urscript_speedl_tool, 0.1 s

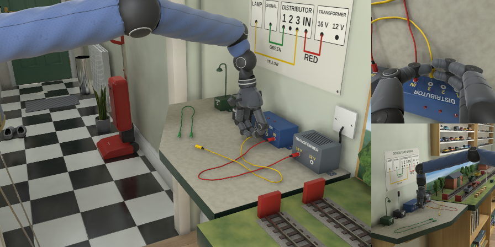R 222 545 1180, 13 98 -13, -45 17 87, 0, tips 0 -14 159, 15 6 159, -15 12 161. Base. Camera 577, -1 38 92, 100 2 0

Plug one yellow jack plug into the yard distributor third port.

speedl(in_tool([0.000, -0.004, 0.003, -0.01, 0.02, 0.01]), a=5)
rq_move(255)
set_thumb([0.000, 0.000, 0.000])
set_index([0.000, 0.000, 0.000])
set_middle([0.000, 0.000, 0.000])
set_base([0.000, 0.000, 0.00])
